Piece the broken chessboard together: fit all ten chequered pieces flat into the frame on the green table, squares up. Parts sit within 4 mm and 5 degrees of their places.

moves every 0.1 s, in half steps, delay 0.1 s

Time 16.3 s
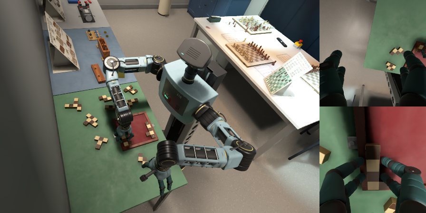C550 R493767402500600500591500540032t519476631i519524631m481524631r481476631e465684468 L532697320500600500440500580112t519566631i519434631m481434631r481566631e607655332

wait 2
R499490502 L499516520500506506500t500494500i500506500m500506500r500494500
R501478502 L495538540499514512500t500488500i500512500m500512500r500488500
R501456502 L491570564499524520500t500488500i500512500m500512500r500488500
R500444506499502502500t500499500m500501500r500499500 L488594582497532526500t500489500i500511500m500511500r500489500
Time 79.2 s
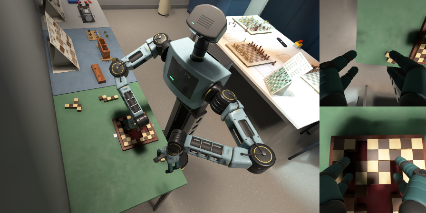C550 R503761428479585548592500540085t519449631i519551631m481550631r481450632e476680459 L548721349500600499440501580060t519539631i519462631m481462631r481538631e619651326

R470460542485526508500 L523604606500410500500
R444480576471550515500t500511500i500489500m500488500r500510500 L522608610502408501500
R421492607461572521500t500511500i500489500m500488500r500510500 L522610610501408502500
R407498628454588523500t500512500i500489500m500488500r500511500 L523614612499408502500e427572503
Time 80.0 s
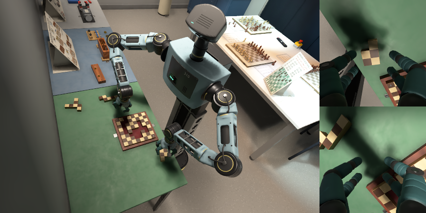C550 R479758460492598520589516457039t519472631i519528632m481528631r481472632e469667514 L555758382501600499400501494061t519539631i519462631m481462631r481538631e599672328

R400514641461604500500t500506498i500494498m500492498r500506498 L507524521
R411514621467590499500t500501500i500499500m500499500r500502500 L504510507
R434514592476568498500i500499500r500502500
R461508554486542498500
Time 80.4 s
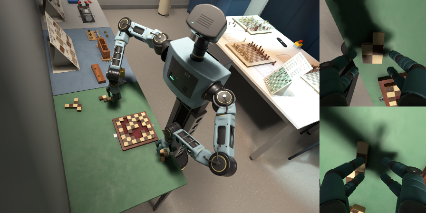C550 R464760480499600503554502416034t519475631i519525631m481524631r481475631e482658535 L556761385501600500401501486061t519539631i519462631m481462631r481538631e598675329

R481504526
hold
hold
hold
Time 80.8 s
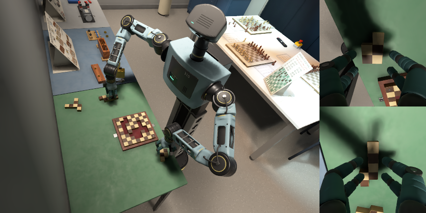C550 R461761483500600500546500411035t519474631i519525631m481525631r481475631e483657537 L556761385501600500401501486061t519539631i519462631m481462631r481538631e598675329

hold
hold
R504500499 L502500499
hold
R504498499
R504498499 L502500499
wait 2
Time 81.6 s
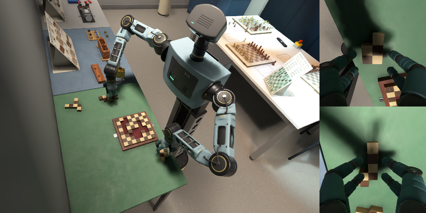C550 R462761483500600500546500411035t519474631i519525631m481525631r481475631e483657537 L556761384501600500401501486061t519539631i519462631m481462631r481538631e598675329

R502514499
R502530499
R502540501
R502540501
R502528501
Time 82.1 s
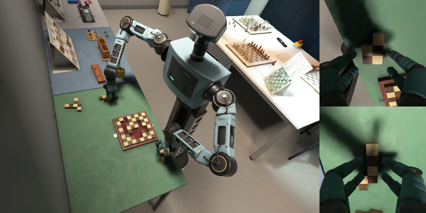C550 R462766482500600500546500411035t519474631i519525631m481526631r481475631e481659534 L556761384501600500401501486061t519539631i519462631m481462631r481538631e598675329

R502518501t500507500i500494500m500494500r500506500
Rt500513500i500488500m500488500r500512500
R504504501m500488500r500512500
R502502501t500504499i500494499m500494499r500506499
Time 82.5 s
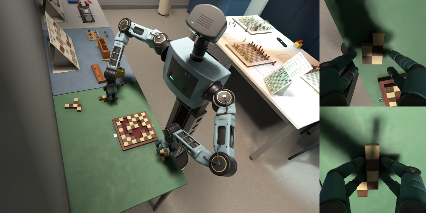C550 R462769482500600500546500411022t519482632i519520631m481520631r481481631e481660533 L556761384501600500401501486061t519539631i519462631m481462631r481538631e598675329

Rt500505496i500491496m500491496r500508496
Ri500490496r500509496
Rt500506497
Ri500491497r500508497
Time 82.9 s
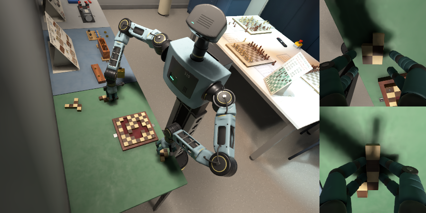C550 R462769482500600500546500411021t519482630i519519631m481519631r481482631e481660533 L556761384501600500401501486061t519539631i519462631m481462631r481538631e598675329

R502498501
R502492501
R502482501
R502462501
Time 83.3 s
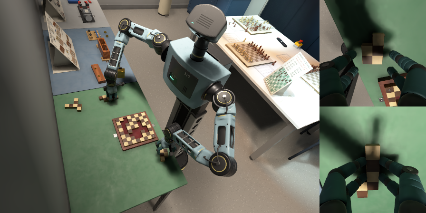C550 R462768483500600500546500411021t519482630i519519631m481519631r481481631e481660534 L556761384501600500401501486061t519539631i519462631m481462631r481538631e598675329

R505448497500502500500
R513450476500516500500
R526460451500536500500
R540472420500560500500
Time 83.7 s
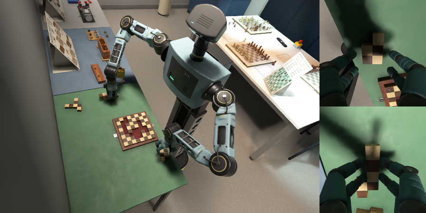C550 R463761480500600500539500408021t519482630i519519631m481519631r481481631e482658536 L556761384501600500401501486061t519539631i519462631m481462631r481538631e598675329

R551478396500578500500e458520449
R559486381500590500500e449530430
R561488376500594500500
R563492374500596500500
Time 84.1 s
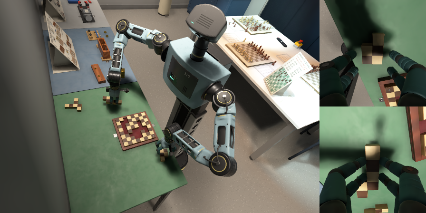C550 R472758461500600500492500400021t519482630i519519631m481519631r481481631e475662525 L556761384501600500401501486061t519539631i519462631m481462631r481538631e598675329

R563494374499596502500
R565498375499598502500
R565500375498598501500
R565504375498598499500
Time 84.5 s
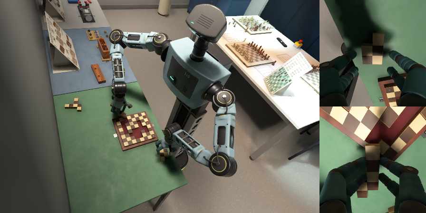C550 R483758437499600501435500424021t519482630i519519631m481519631r481481631e469672508 L556761384501600500401501486061t519539631i519462631m481462631r481538631e598675329

R562508380498594499500e498556385
R551512404498574499500
R537512433498552501500
R520510466498528501500
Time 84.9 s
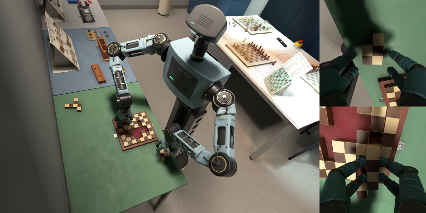C550 R491760423500600501411501455021t519482630i519519631m481519631r481481631e469680491 L556761384501600500401501486061t519539631i519462631m481462631r481538631e598675329

R508504486
R503500497498504499500
Rt500505499
hold
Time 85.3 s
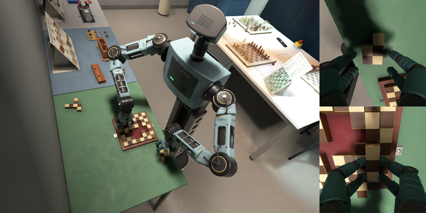C550 R492760421500600500408500460021t519482630i519519631m481519631r481481631e470681489 L556761384501600500401501486061t519539631i519462631m481462631r481538631e598675329

R501500502
hold
hold
R499500504
R499500504
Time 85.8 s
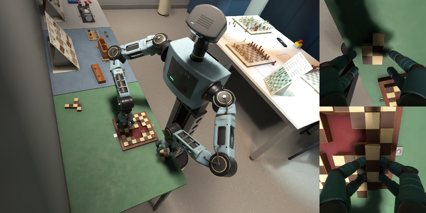C550 R492761421500600500409500460021t519481631i519519631m481519631r481481631e470681490 L556761384501600500401501486061t519539631i519462631m481462631r481538631e598675329

hold
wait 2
R502502501
R500504500
R502504501
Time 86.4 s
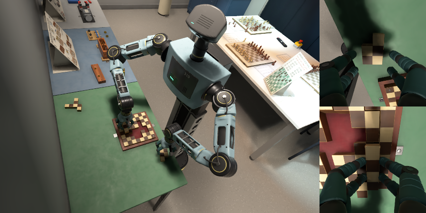C550 R492761421500600500409500460021t519481631i519519631m481519631r481481631e470681490 L556761384501600500401501486061t519539631i519462631m481462631r481538631e598675329

R504504501
R503502503
R499502504
R499502502
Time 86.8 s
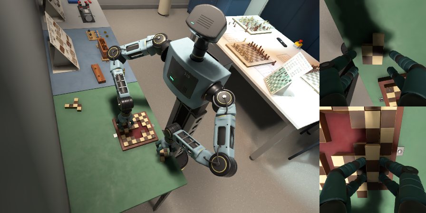C550 R492762421500600500409500460021t519481631i519519631m481519631r481481631e470682490 L556761384501600500401501486061t519539631i519462631m481462631r481538631e598675329

R502504501
R502504501
R501504502
R501504502
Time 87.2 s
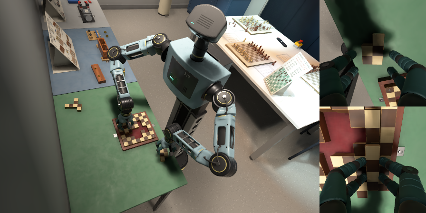C550 R492762421500600500409500460021t519481631i519519631m481519631r481481631e470682490 L556761384501600500401501486061t519539631i519462631m481462631r481538631e598675329

R501504502
hold
hold
R501502502
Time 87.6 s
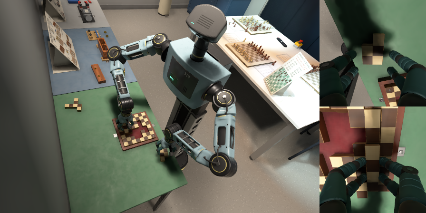C550 R492763421500600500409500460021t519481631i519519631m481518630r481481630e470682490 L556761384501600500401501486061t519539631i519462631m481462631r481538631e598675329

hold
hold
hold
R499492502
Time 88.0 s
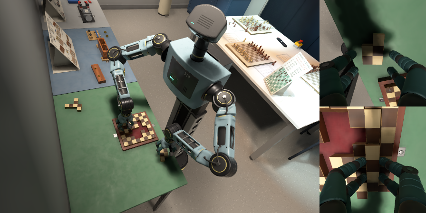C550 R492763421500600500409500460021t519481631i519519631m481519630r481481630e470682490 L556761384501600500401501486061t519539631i519462631m481462631r481538631e598675329

R499484502
R499482502500500500500
R502482501
hold
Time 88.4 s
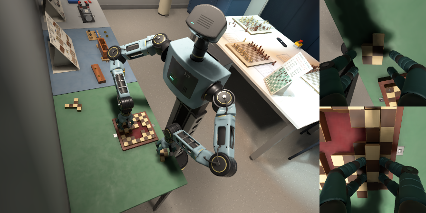C550 R492761421500600500409500460021t519481631i519519631m481519630r481481630e470681490 L556761384501600500401501486061t519539631i519462631m481462631r481538631e598675329

hold
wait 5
R502498501i500490496
hold
hold
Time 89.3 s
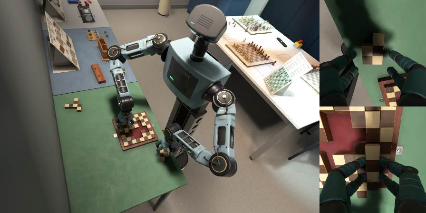C550 R492760421500600501409500460021t519481631i519518630m481519630r481481630e470681490 L556761384501600500401501486061t519539631i519462631m481462631r481538631e598675329

R500502500
R498506499498500499500
R500508500
R504506501
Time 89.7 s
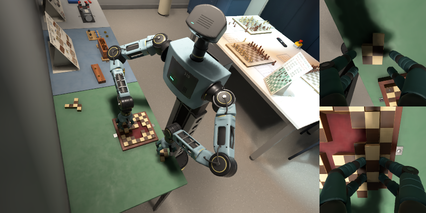C550 R492761421500600500409500460021t519481631i519518630m481519630r481481630e470682490 L556761384501600500401501486061t519539631i519462631m481462631r481538631e598675329

R501504502
hold
R499502502
R502504501
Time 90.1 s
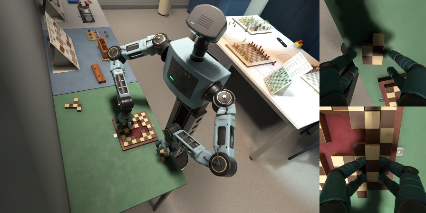C550 R492762421500600500409500460021t519481631i519518630m481519630r481481630e470682490 L556761384501600500401501486061t519539631i519462631m481462631r481538631e598675329

R502504501
R502504501
R501504502
R501504502
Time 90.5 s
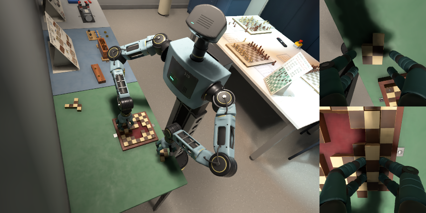C550 R492762421500600500409500460021t519481631i519518630m481519630r481481630e470682490 L556761384501600500401501486061t519539631i519462631m481462631r481538631e598675329

R501504502
hold
hold
hold
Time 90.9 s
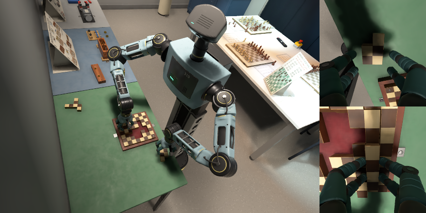C550 R492763421500600500409500460021t519481631i519518630m481519630r481481630e470682490 L556761384501600500401501486061t519539631i519462631m481462631r481538631e598675329

R502502501
R502504501502502501500t500504499i500493497m500494498r500506498
R500504500t500501500i500498500m500498500r500502500
R500502500t500499500i500501500m500501500r500499500
Rt500497500i500503500m500503500r500497500
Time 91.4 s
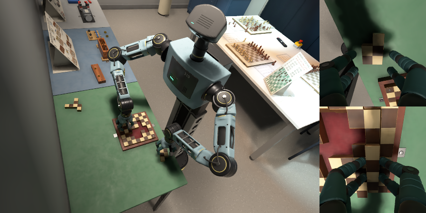C550 R492764421500600501408501460022t519481631i519519630m481519631r481481631e470683489 L556761384501600500401501486061t519539631i519462631m481462631r481538631e598675329

Rt500496500i500504500m500504500r500496500
hold
Rt500497500i500503500m500503500r500497500
hold
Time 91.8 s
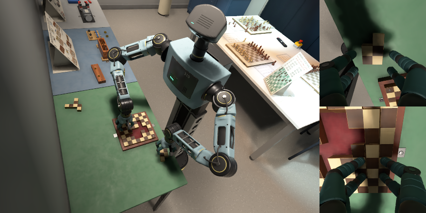C550 R492764421500600501408501460031t519476631i519523631m481523631r481476631e470683489 L556761384501600500401501486061t519539631i519462631m481462631r481538631e598675329

Ri500502500m500502500
Rt500499500r500499500
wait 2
R502490501 L502516501499498502500
R502480501 L504532501
R502470501 L504542501
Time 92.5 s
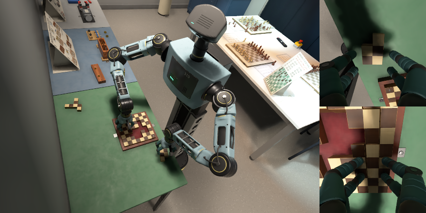C550 R492763421500600501408500460033t519475631i519525631m481525631r481475631e470683489 L556762384500600500401500486061t519539631i519462631m481462631r481538631e598676329

R497466503i500501500m500501500r500499500 L504540501
R475472516500502500500e490476520 L502530501
R444480532500506500500e488468536 L501520502t500494500i500506500m500506500r500494500
R405488553500508500500 Lt500488500i500512500m500512500r500488500
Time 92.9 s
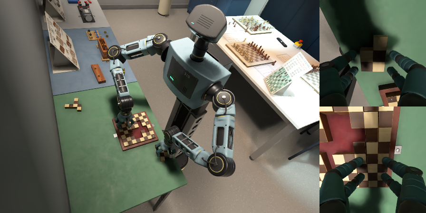C550 R489758422500600500408500461034t519475631i519525631m481525631r481475631e469679492 L556769384500600500401500485060t519539631i519462631m481462631r481538631e597678330

R376494568500512500500 L501504502t500488500
R359496578500512500500 L501502502t500497499i500505499m500505499r500495499
R351498582499512502500 Lt500495498i500510498m500510498r500491498
R351500584499512502500 Li500511498m500511498r500490498
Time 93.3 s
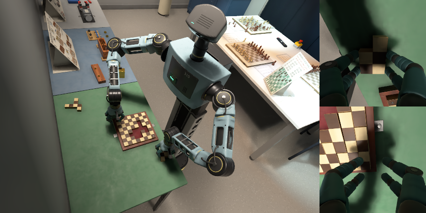C550 R469757432501600500406501467034t519475631i519525631m481525631r481475631e468673505 L556769384500600500401500485048t519532631i519468631m481468631r481532631e597679330

R351500584499514502500 Lt500494499
R351502582499514502500e501480525
R349504581501512502500e499484510 L502498501
R349504581501512502500 L502492501
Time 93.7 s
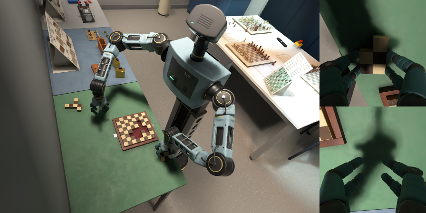C550 R444758446501600500403501474034t519475631i519525631m481525631r481475631e469670510 L556769384500600500401500485047t519532631i519468631m481469631r481532631e597679330

R351506582501512502500 L502482501
R351508582499512502500 L502464501
R356510579499512502500 L498450501500502500500
R388510563499510502500 L482450512500516500500
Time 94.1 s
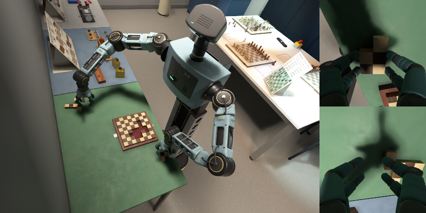C550 R418759460501600500402501481034t519475631i519525631m481525631r481475631e468671505 L556766384500600500401500485047t519532631i519468631m481469631r481532631e598677330

R424510544501508502500 L463460523500534500500
R460506524 L437472541500558500500e408496512
R483504510 L417480554500576500500
L404484563500586500500
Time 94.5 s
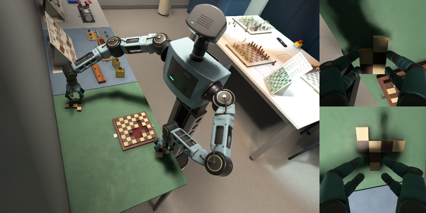C550 R405761467501600500401501485034t519475631i519525631m481526631r481475631e467674498 L549759388500600500400500507047t519532631i519469631m481469631r481532631e586676331

L401488566500590500500
L399492566500590500500
L399496566499590502500
L399502566501590502500
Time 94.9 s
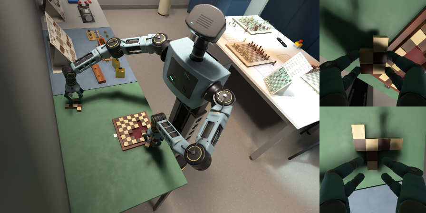C550 R404761467500600500401500485034t519475631i519525631m481526631r481475631e467674498 L532758399501600500417501556047t519532631i519469631m481469631r481532631e566675340

L404508563501588502500
L422512549501570502500
L447514535501550502500
L472510517
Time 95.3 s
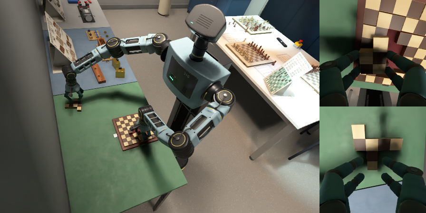C550 R404761467500600500401500485034t519475631i519525631m481526631r481475631e467674498 L516760409501600499451501587047t519532631i519469631m481469631r481532631e553675350

L490506506501512502500
hold
L502500501
hold
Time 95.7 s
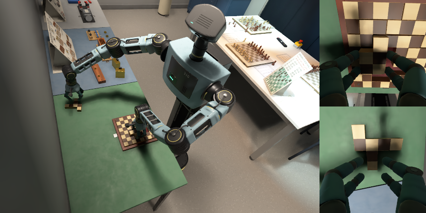C550 R404761467500600500401500485034t519475631i519525631m481526631r481475631e467674498 L514761410500600500459500591047t519532631i519469631m481469631r481532631e552675352

hold
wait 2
R506496500
R507494498
hold
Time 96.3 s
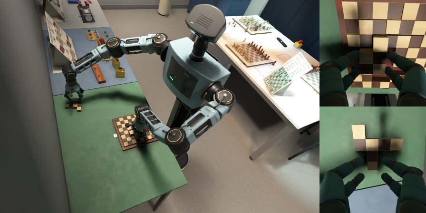C550 R405761467500600500401500485034t519475631i519525631m481526631r481475631e467674498 L514761411500600500459500591047t519532631i519469631m481469631r481532631e552675352

R504496499
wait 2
L503498497499500504500
L502500494498500508500
L503502497
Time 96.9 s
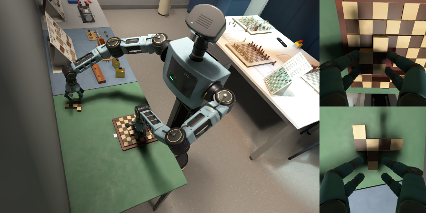C550 R405761467500600500401500485034t519475631i519525631m481526631r481475631e467674498 L514761410499600500459500591047t519532631i519469631m481469631r481532631e552675351

L504504499
hold
L502502501
L500502500
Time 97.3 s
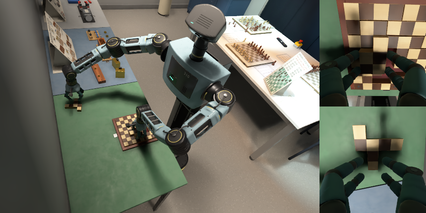C550 R405761467500600500401500485034t519475631i519525631m481526631r481475631e467674498 L514761410497600499459499591047t519532631i519469631m481469631r481532631e553676351

L502504499
hold
L502504499
L502510499
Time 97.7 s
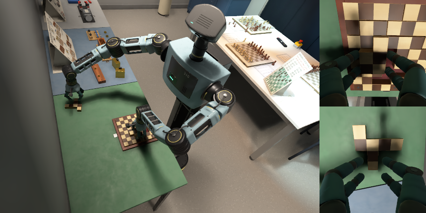C550 R405761467500600500401500485034t519475631i519525631m481526631r481475631e467674498 L514762410497600499459500591047t519532631i519469631m481469631r481532631e553676351

L502514499500502500500
hold
hold
L502502501
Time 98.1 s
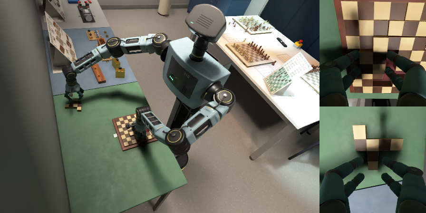C550 R405761467500600500401500485034t519475631i519525631m481526631r481475631e467674498 L514764410497600499459500591047t519532631i519469631m481469631r481532631e553677352

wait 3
Lt500497500i500505499m500505499r500495499
Lt500501500i500501500m500501500r500501500
Lt500502500i500498500m500498500r500502500
Lt500504500i500496500m500496500r500504500
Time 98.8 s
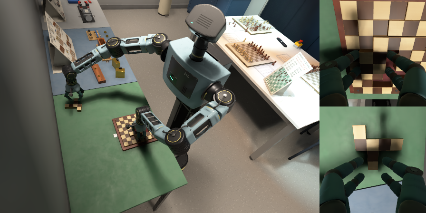C550 R405761467500600500401500485034t519475631i519525631m481526631r481475631e467674498 L514764410497600499460500591049t519533631i519468631m481468631r481533631e553677352

Lt500505500i500494500m500494500r500505500
Lm500493500
Lm500493500
Lr500501500
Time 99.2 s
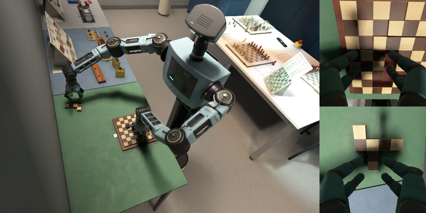C550 R405761467500600500401500485034t519475631i519525631m481526631r481475631e467674498 L514764410497600499459500591059t519538631i519463631m481463631r481537631e553677352

Lm500496500
hold
Lm500498501
Lm500499501
Lm500500501
Lm500501500
